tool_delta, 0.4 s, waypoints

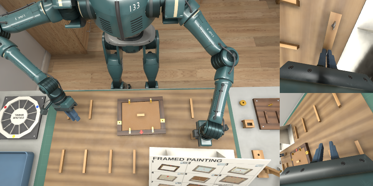R -366 818 175, 30 80 -52, -89 43 14, 20. L 246 884 93, 0 100 0, 0 0 -100, 6. Base. Camera 923, -5 94 35, 100 5 0

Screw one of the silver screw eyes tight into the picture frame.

L499500496500500500494 B500500500
